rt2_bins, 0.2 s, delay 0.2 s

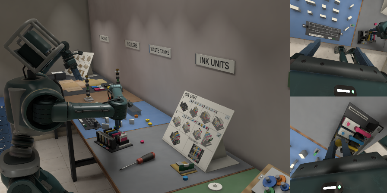R 447 59 88, 0 1 -100, -59 -81 -1, 20. L 316 387 319, 33 -16 -93, -2 -99 16, 110. Base. Camera -49 -1510 703, 38 89 -27, 92 -40 -4

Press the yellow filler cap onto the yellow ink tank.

0 128 128 124 128 128 128 233 128 128 128 128 128 128 0 128 128 128
